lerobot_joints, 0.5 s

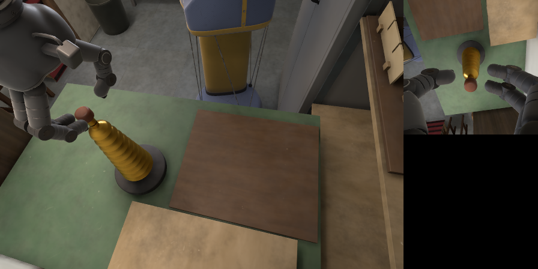R joints 146 27 -140 83 -81 49 159, 806 -322 1324, 0 1 -100, 87 -50 0, 49, tips 0 -37 160, 15 35 162, -15 35 162. Torso joints 654. Base. Camera 1039 -103 1624, -47 -7 -88, 5 99 -10
{"j1.pos": 145.9, "j2.pos": 26.7, "j3.pos": -139.8, "j4.pos": 83.3, "j5.pos": -80.7, "j6.pos": 49.3, "j7.pos": 158.5, "grip.pos": 32, "thumb_x.pos": 0.0, "thumb_y.pos": -36.6, "thumb_z.pos": 160.2, "index_x.pos": 15.2, "index_y.pos": 35.4, "index_z.pos": 161.6, "middle_x.pos": -15.2, "middle_y.pos": 35.1, "middle_z.pos": 161.6, "t1.pos": 653.5, "forward.pos": 0.0, "left.pos": 0.0, "turn_left.pos": 0.0}

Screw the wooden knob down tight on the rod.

{"j1.pos": 142.1, "j2.pos": 20.6, "j3.pos": -137.3, "j4.pos": 77.2, "j5.pos": -80.7, "j6.pos": 51.2, "j7.pos": 160.1, "grip.pos": 33, "thumb_x.pos": 0.0, "thumb_y.pos": -36.6, "thumb_z.pos": 160.1, "index_x.pos": 15.2, "index_y.pos": 36.0, "index_z.pos": 161.1, "middle_x.pos": -15.2, "middle_y.pos": 35.1, "middle_z.pos": 161.7, "t1.pos": 653.1, "forward.pos": -0.1, "left.pos": 0.0, "turn_left.pos": 0.0}
